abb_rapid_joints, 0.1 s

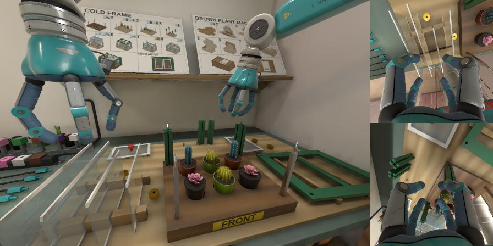R joints 105 66 -106 95 -67 59 65, 522 -266 1030, 14 16 -98, -91 41 -7, 40, tips 0 -27 123, 27 0 123, 0 27 123, -27 0 123. L joints 100 46 -83 110 -76 81 21, 392 98 1040, 0 0 -100, 48 -88 0, 61, tips 0 38 123, 37 0 123, 0 -37 123, -37 0 123. Torso joints 470. Base. Camera 167 -21 1109, 93 -22 -29, -23 -97 0
T_ROB_R: MoveAbsJ [104.7,65.6,-106.1,94.8,-67.0,59.4,65.1], vmax, fine, tool0;
T_ROB_R: g_MoveTo 40.1;
T_ROB_R: Set_thumb [0.0,-26.7,123.4];
T_ROB_R: Set_index [26.5,0.0,123.3];
T_ROB_R: Set_middle [0.0,26.8,123.2];
T_ROB_R: Set_ring [-26.6,0.0,122.9];
T_ROB_L: MoveAbsJ [100.2,45.6,-83.2,109.7,-76.1,80.8,21.4], vmax, fine, tool0;
T_ROB_L: g_MoveTo 61.3;
T_ROB_L: Set_thumb [0.0,37.6,123.1];
T_ROB_L: Set_index [37.4,0.0,123.5];
T_ROB_L: Set_middle [0.0,-37.1,123.3];
T_ROB_L: Set_ring [-37.0,0.0,123.1];
Set_torso [470.0];
Set_base [0.0,0.0,0.0];

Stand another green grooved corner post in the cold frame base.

T_ROB_R: MoveAbsJ [103.0,56.3,-107.6,82.6,-67.7,57.4,79.6], vmax, fine, tool0;
T_ROB_R: g_MoveTo 40.4;
T_ROB_R: Set_thumb [0.0,-27.7,123.4];
T_ROB_R: Set_index [26.6,0.0,123.2];
T_ROB_R: Set_middle [0.0,26.9,123.2];
T_ROB_R: Set_ring [-26.7,0.0,122.9];
T_ROB_L: MoveAbsJ [100.3,45.6,-83.2,109.8,-76.1,80.8,21.5], vmax, fine, tool0;
T_ROB_L: g_MoveTo 61.8;
T_ROB_L: Set_thumb [0.0,38.5,123.1];
T_ROB_L: Set_index [38.5,0.0,123.4];
T_ROB_L: Set_middle [0.0,-38.1,123.2];
T_ROB_L: Set_ring [-38.1,0.0,123.0];
